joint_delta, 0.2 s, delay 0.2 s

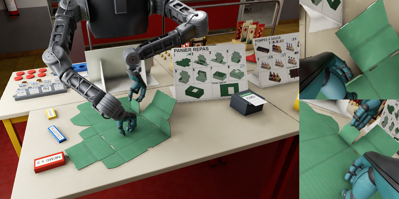R joints 58 22 -74 57 99 -81 -101, 533 -107 816, 2 -2 -100, -61 79 -3, 21, tips 15 30 123, 23 65 123, 6 66 123, -10 41 64. L joints 81 17 -109 108 -103 78 24, 376 -26 880, 18 -49 -85, 29 -80 52, 31, tips 15 -24 124, 24 -70 126, 6 -70 125, -10 -40 66. Torso joints 398. Base. Camera 1353 -245 1474, -82 25 -51, 31 95 -3

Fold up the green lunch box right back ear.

R490500493494489513495507t500497501i500504502m500502501r500500499 L464385505347520512465499t500500500i499501499m500501500r500500500 T499 B500500500
